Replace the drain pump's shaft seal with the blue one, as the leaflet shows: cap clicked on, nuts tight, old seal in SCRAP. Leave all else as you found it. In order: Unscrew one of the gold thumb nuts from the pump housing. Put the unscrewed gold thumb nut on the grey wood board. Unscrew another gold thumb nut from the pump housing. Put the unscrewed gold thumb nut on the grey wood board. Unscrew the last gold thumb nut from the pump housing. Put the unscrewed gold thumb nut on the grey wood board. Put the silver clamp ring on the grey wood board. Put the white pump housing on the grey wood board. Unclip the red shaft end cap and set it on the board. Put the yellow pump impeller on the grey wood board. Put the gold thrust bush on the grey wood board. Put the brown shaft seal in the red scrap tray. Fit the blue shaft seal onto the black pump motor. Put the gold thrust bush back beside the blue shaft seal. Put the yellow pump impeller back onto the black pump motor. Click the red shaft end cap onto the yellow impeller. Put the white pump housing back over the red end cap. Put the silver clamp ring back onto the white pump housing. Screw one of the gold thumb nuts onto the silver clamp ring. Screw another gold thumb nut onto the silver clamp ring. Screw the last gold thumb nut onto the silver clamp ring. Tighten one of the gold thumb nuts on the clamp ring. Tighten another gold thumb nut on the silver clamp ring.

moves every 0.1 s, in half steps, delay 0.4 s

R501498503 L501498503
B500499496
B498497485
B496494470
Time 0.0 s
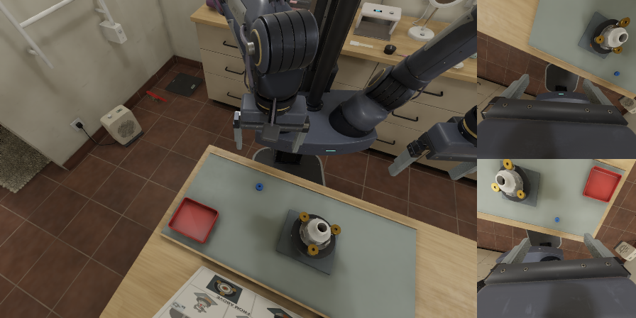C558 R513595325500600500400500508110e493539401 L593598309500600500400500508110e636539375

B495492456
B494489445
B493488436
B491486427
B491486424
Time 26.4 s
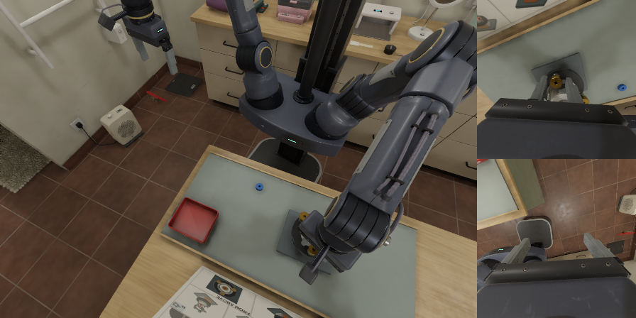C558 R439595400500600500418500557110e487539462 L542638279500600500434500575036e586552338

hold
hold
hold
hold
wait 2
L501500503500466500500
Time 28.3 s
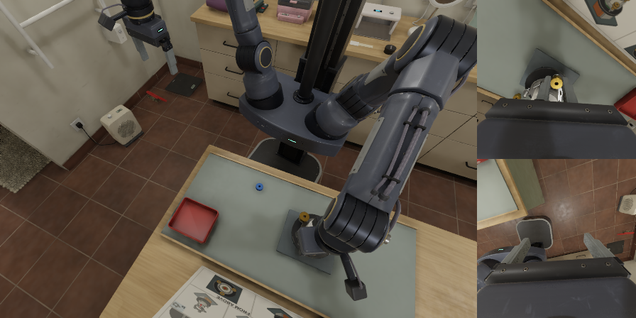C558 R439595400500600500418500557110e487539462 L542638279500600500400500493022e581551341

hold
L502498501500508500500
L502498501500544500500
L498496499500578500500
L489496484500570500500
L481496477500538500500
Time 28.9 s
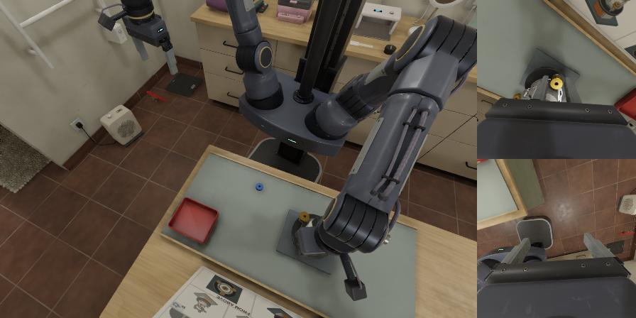C558 R439595400500600500418500557110e487539462 L542638279500600500400500496029e581551341

L494496506500514500500
L513496540
L523496539
L519496511
L504500470
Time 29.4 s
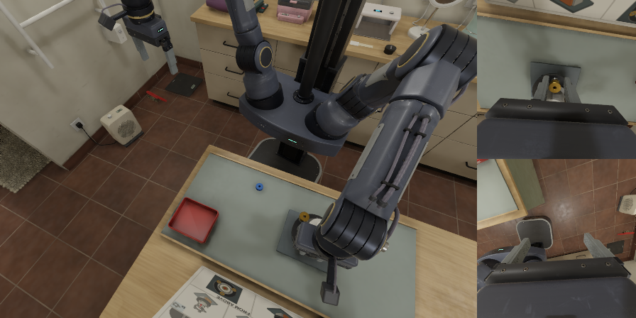C558 R439595400500600500418500557110e487539462 L540638276501600500408500540030e582554338

L485502450
L479500465
L481498496
L500498535
L518498552
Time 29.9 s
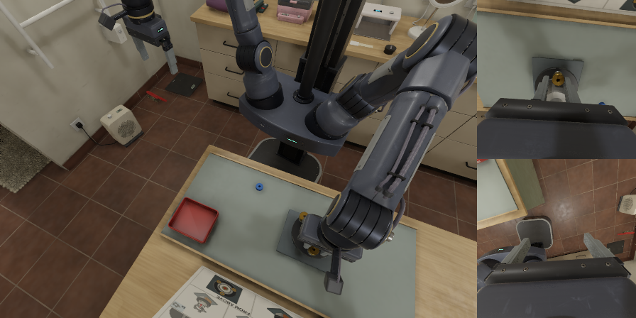C558 R439595400500600500418500557110e487539462 L542637277500600500409500540030e582554337

L525498540
L518498508
L503498472
L484500451
L477500464
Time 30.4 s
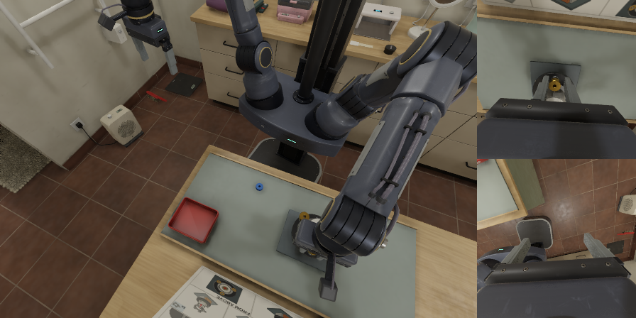C558 R439595400500600500418500557110e487539462 L542638280500600500408500540029e585551341

L481500496
L500498535
L518498552
L525498540
L520498509
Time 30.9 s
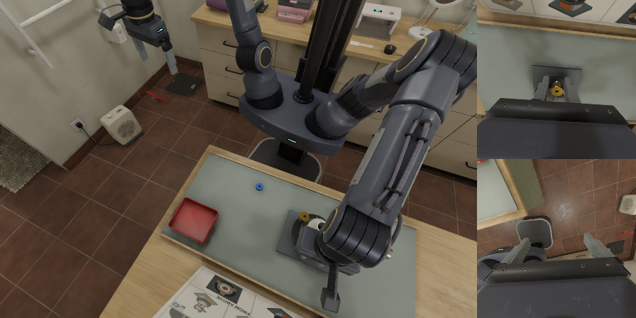C558 R439595400500600500418500557110e487539462 L540638274500600501408500540029e581555336

L504498470
L484500451
L478500462
L481500496
L499498534
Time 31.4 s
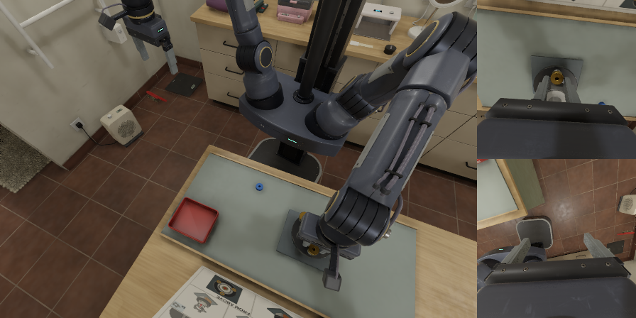C558 R439595400500600500418500557110e487539462 L543637280500600500408500540030e584552339

L518496552
L525496540
L518498508
L504500470
L485500450
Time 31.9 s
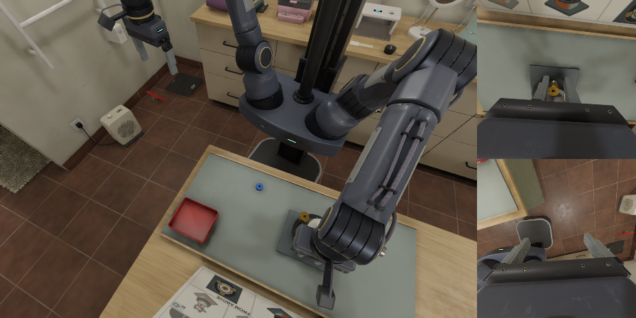C558 R439595400500600500418500557110e487539462 L541638278501600500408501540030e584552340

L479500465
L481500496
L499498534
L518496552
L525498540
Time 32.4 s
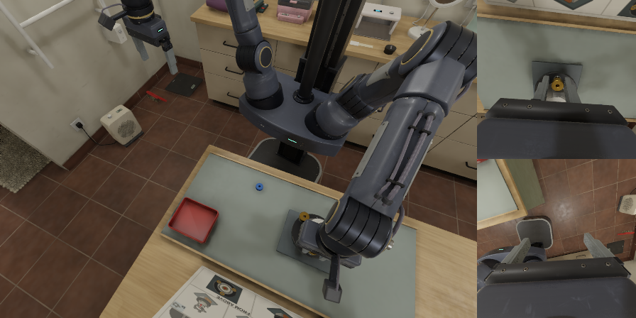C558 R439595400500600500418500557110e487539462 L541637274500600500408500540029e581555336

L520498509
L504498470
L484500451
L477500464
L481500496
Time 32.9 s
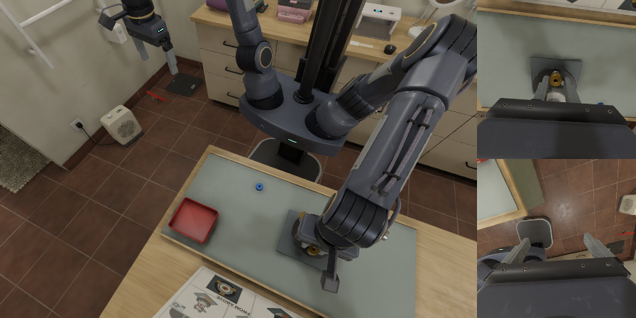C558 R439595400500600500418500557110e487539462 L543638281500600500408500540029e585551341

L500496532
L518496552
L525498540
L520498509
L504498470
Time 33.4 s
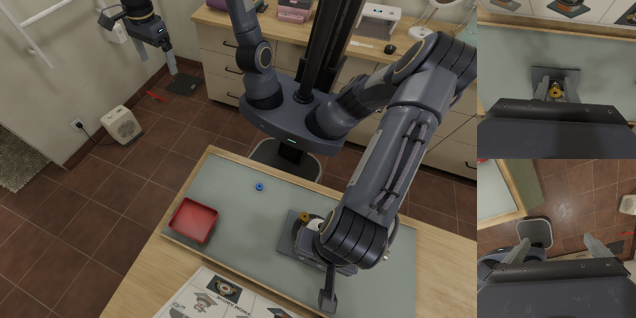C558 R439595400500600500418500557110e487539462 L539638275500600500408500540029e582554338

L484500451
L477500464
L481500496
L499498534
L518498552
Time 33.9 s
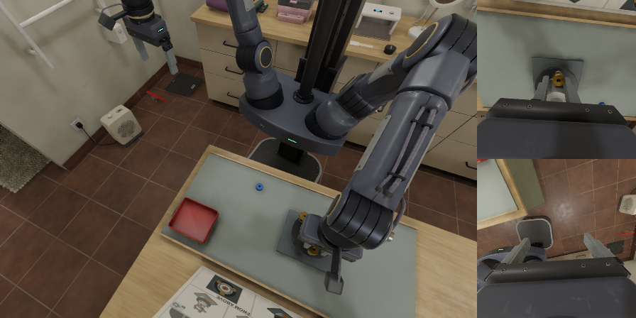C558 R439595400500600500418500557110e487539462 L541637276500600500408500540029e582554337

L525498540
L520498509
L504498470
L484500451
L479500465
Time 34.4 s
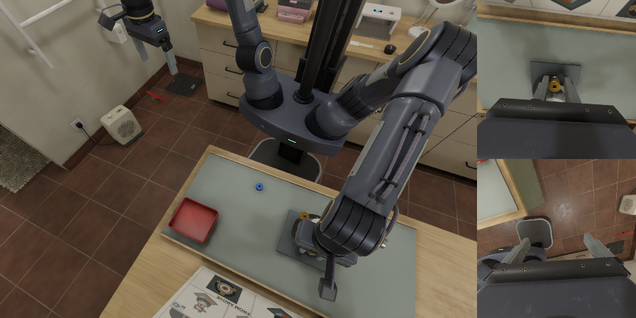C558 R439595400500600500418500557110e487539462 L542638280500600500408500540029e585551341

L481500496
L499498534
L518498552
L523498539
L518498508
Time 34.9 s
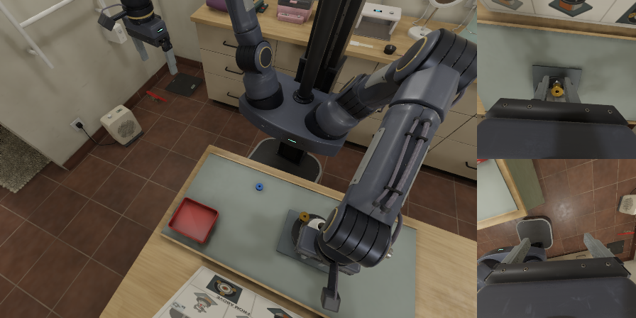C558 R439595400500600500418500557110e487539462 L540638274500600501408500540029e581555336

L504498470
L484500451
L479500465
L481500496
L499496534
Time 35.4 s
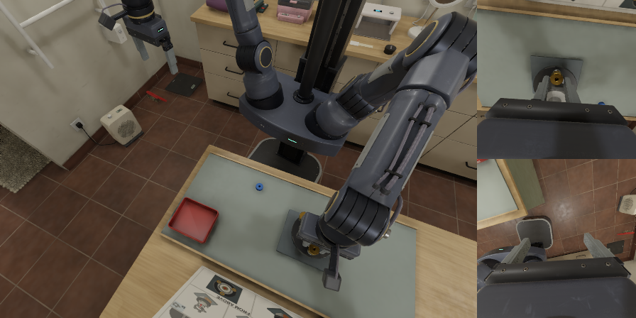C558 R439595400500600500418500557110e487539462 L543637279500600500408500540030e584552339

L517496554
L516498544
L505498519
hold
hold
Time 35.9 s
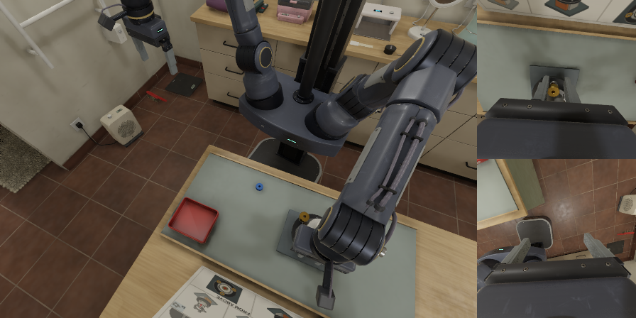C558 R439595400500600500418500557110e487539462 L540638278501600500408501540030e583551340

L499500502
L506500497
L512498491
L502498469
L484498451
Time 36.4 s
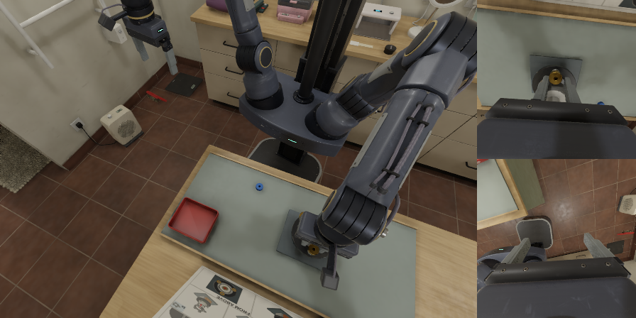C558 R439595400500600500418500557110e487539462 L542638282501600500408501540030e584550341

L479500465
L481500496
L499498534
L518498552
L526498539
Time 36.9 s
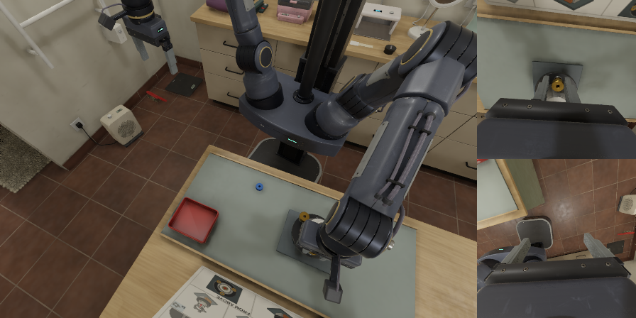C558 R439595400500600500418500557110e487539462 L541637274500600500408500540029e581555336

L521498508
L502500469
L484500451
L479500465
L483498497
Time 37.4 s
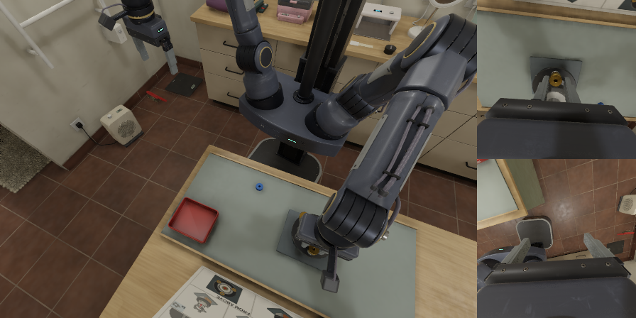C558 R439595400500600500418500557110e487539462 L543637281500600500408500540029e585551341

L499498534
L517498554
L524498537
L519498507
L504500470
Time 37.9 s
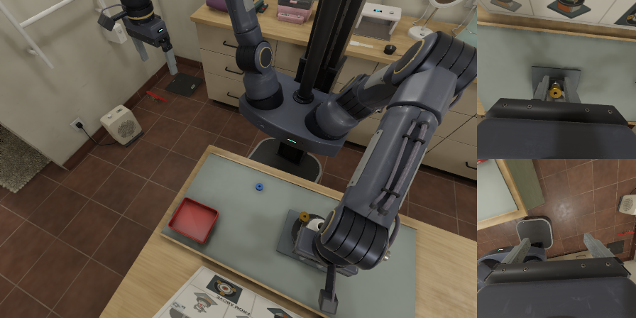C558 R439595400500600500418500557110e487539462 L539638275500600500408500540029e582553338

L488500453500502500500
L492500482500516500500
L502498520498528499500
L505496531497522501500
hold
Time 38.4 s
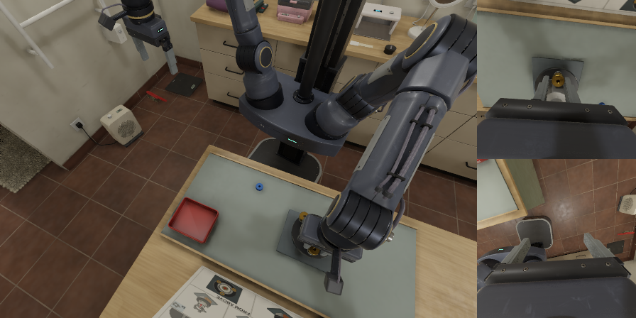C558 R439595400500600500418500557110e487539462 L542637277500600500408500540029e582553338

hold
L501500498500500500486
hold
hold
hold
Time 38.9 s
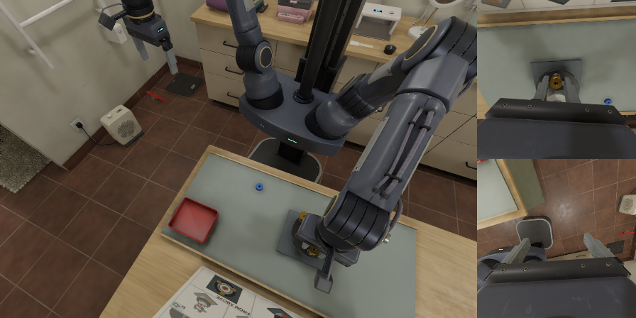C558 R439595400500600500418500557110e487539462 L542637279500600499415500553029e584552339

hold
hold
L501496503501466498500
L501496503501434498504
L501494503500418500500
L501494503499422502490
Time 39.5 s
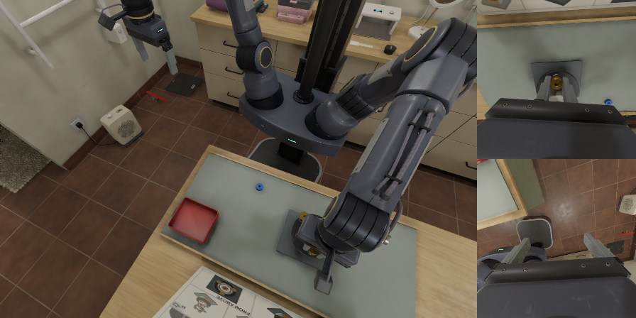C558 R439595400500600500418500557110e487539462 L542638279500600499415500553022e584552339

L501494503499450502500
L502496501500482500500
L502496501
hold
hold
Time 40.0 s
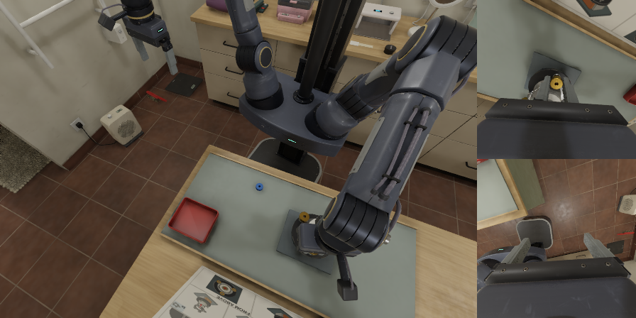C558 R439595400500600500418500557110e487539462 L542637279500600500400500499024e581551341

hold
L502480501
L502460501
L503438506500506500500
L506424513500512500500
L514418531500514500500
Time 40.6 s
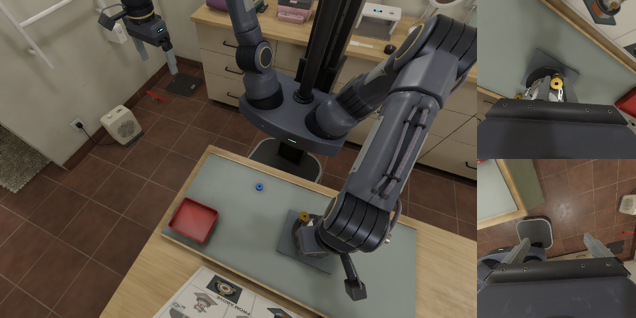C558 R439595400500600500418500557110e487539462 L542636279501600500400501496023e581551341

L522428553500516500500
L531460574500516500500
L537492587500518500500
L540522591500518500500
L537542587502518501500
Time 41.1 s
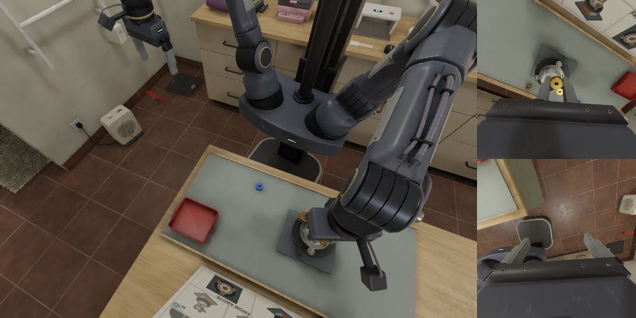C558 R439595400500600500418500557110e487539462 L545616287500600499400500507023e588545349

L533562575503516499500
L527576560501516498500
L519586546500518500500
L515592534500518500500
L512592523500516500500
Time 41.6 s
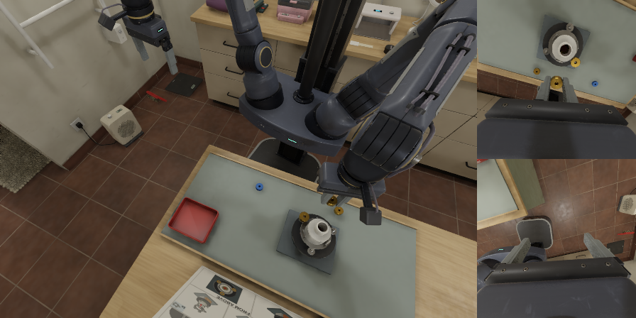C558 R439595400500600500418500557110e487539462 L554625307500600500402500521023e603539362

L506584513500514500500
L504572509500512500500
L502554504499508502500
L503534502499504502500
L502518501500502500513
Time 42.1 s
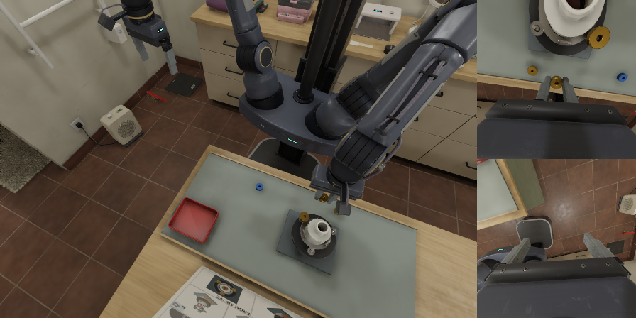C558 R439595400500600500418500557110e487539462 L557651315501600500407501537023e600540358

L502506501
hold
L502500501
hold
hold
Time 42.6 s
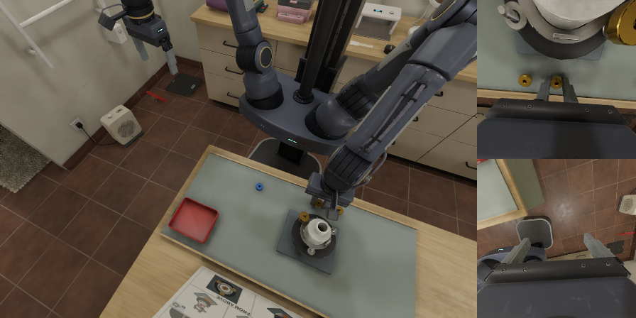C558 R439595400500600500418500557110e487539462 L557657315500600500408500540024e596542353

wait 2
L500484500
L500464500500498500500
L500436500500484500500
L495416497500470500500
L483404485500460500500
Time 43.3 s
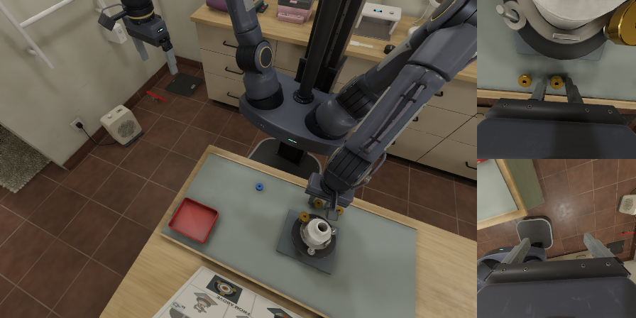C558 R439595400500600500418500557110e487539462 L557656315500600500408500540036e596542354

L470404473500456500500
L450424455500454500500
L438456443500456500500
L438486443500462500500
L450506455500470500500
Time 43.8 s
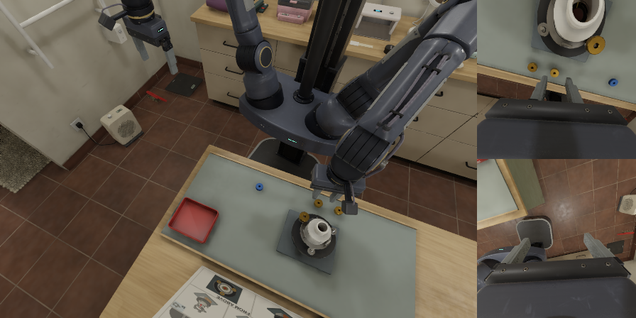C558 R439595400500600500418500557110e487539462 L554635311500600500401500513036e602539361

L471516474500480500500
L487518487499488502500
L498512496499494502500
hold
hold
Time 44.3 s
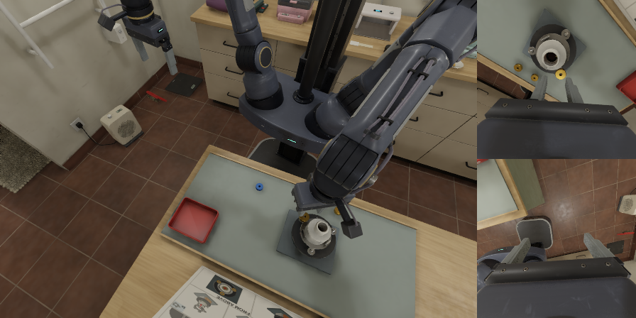C558 R439595400500600500418500557110e487539462 L540631299501600500402501482036e588543353

hold
L502510501
L502522501
L502524501
L502518501500500500474
L503510502
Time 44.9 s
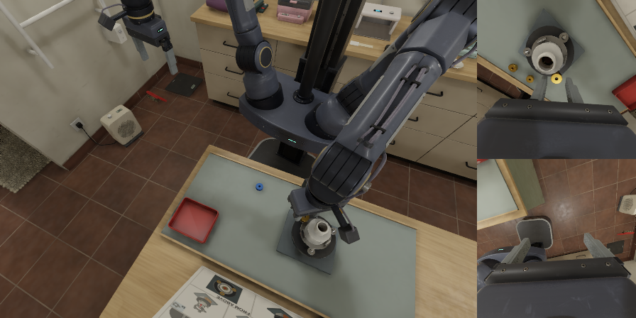C558 R439595400500600500418500557110e487539462 L539633298500600500402500480036e587543352

hold
L502500501
hold
hold
hold
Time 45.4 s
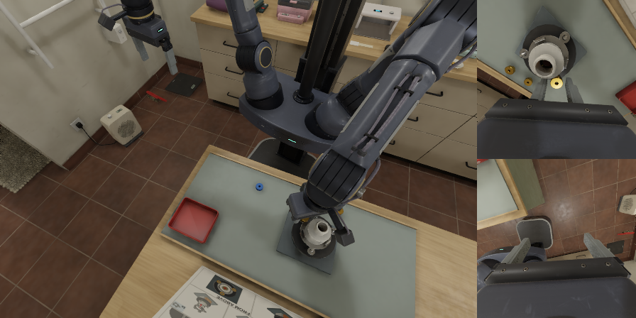C558 R439595400500600500418500557110e487539462 L540638299500600500402501480036e586544351

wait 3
L502500501500468500500e486498508
L502500501500434500500
L502500501500418500500
L502500501500418500500
L502500501500418500500
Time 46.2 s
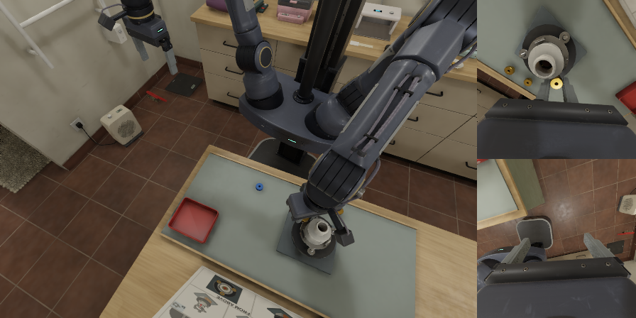C558 R439595400500600500418500557110e487539462 L539638298500600500404500472023e585544352

L502500501500422500500
L503500502500452500500
L503500502500482500500
hold
hold
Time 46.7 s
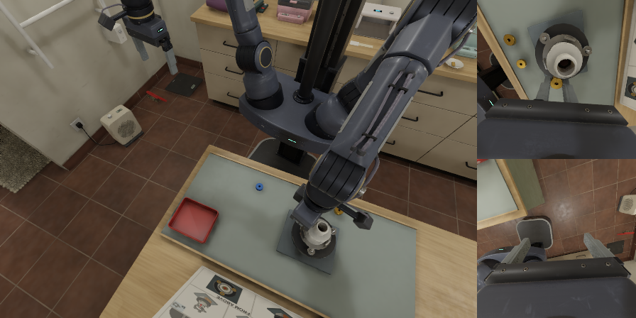C558 R439595400500600500418500557110e487539462 L539638298500600500448500414023e580543355

L502500501500500500510
L502500501500500500506
hold
hold
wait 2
L502498501500508500500
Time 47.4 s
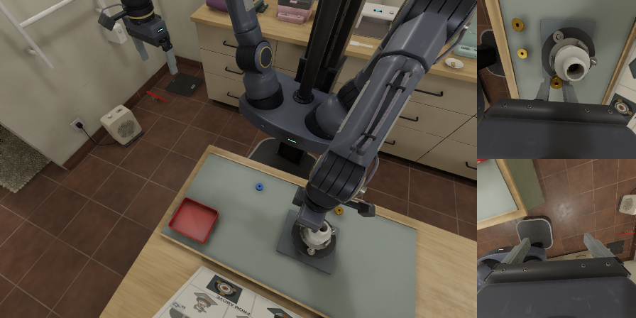C558 R439595400500600500418500557110e487539462 L539638298500600500456500410023e580543355

L502498501500546500500
L502498501500578500500
L503496490500568500500
L501496487500538500500
L487498511500516500500
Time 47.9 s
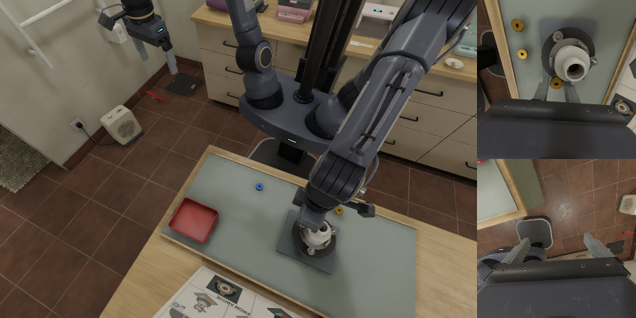C558 R439595400500600500418500557110e487539462 L540638298500600500451500413029e581543355

L472498537
L479498539
L506498522
L530498488
L538498462
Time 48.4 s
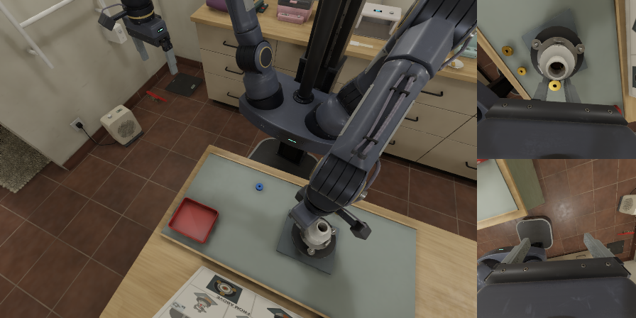C558 R439595400500600500418500557110e487539462 L538638299501600501419501441030e582543354

L522500462
L500500479
L473498514
L465498540
L478498541
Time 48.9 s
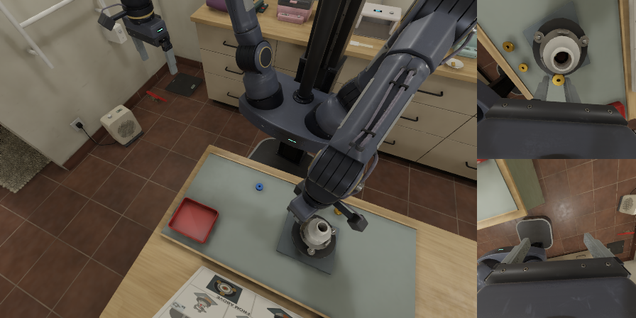C558 R439595400500600500418500557110e487539462 L541637298500600500419500441030e583543353

L505498524
L530498488
L538500462
L522500462
L499500481
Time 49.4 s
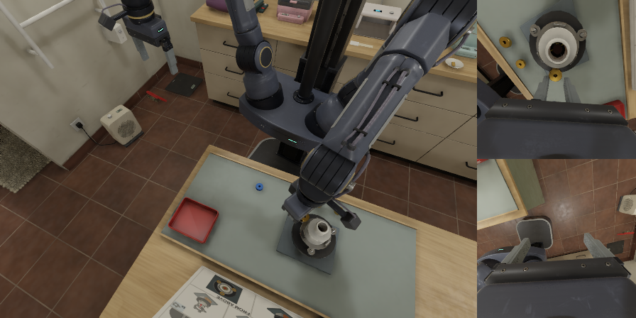C558 R439595400500600500418500557110e487539462 L537637303500600500419501441029e583543355

L473498514
L465498540
L480498542
L503498523
L529498487
